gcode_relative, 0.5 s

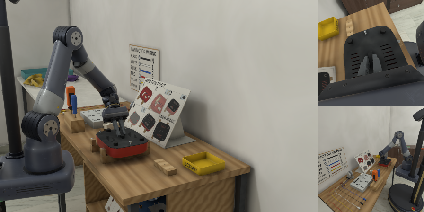R 389 98 100, 14 -66 -74, -98 -21 1, 14. Base. Camera 144 -1387 617, 26 93 -25, 96 -27 0

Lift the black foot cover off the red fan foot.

G91 G1 X-0.7 Y-0.2 Z8.4 A0.0 B0.0 C0.0 S0.0
